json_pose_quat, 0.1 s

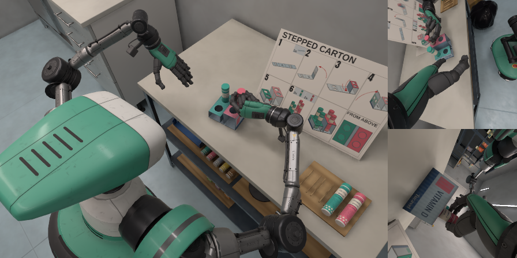R 623 -1 112, 57 82 -6, -82 57 -3, 23, tips 15 28 124, 23 66 125, 6 66 125, -10 43 56, -22 42 51. L 489 259 162, -13 30 -94, -38 86 33, 62, tips 90 -72 73, 27 -144 97, 4 -153 102, -18 -144 98, -39 -125 83. Base. Camera 59 -368 878, 37 44 -82, 65 -75 -10
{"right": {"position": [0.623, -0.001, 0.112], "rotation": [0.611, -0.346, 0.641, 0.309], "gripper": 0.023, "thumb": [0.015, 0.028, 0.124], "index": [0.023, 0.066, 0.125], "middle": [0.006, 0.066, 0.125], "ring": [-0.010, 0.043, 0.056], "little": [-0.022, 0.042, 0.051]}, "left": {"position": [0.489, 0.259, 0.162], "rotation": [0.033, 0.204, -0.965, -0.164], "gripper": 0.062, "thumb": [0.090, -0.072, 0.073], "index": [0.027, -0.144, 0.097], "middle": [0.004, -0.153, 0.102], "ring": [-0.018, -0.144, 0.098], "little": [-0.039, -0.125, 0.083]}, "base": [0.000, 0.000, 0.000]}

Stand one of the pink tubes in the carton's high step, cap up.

{"right": {"position": [0.622, -0.001, 0.102], "rotation": [0.612, -0.347, 0.640, 0.309], "gripper": 0.008, "thumb": [0.018, 0.058, 0.112], "index": [0.021, 0.050, 0.120], "middle": [0.005, 0.050, 0.119], "ring": [-0.011, 0.042, 0.057]}, "left": {"index": [0.027, -0.144, 0.096]}}
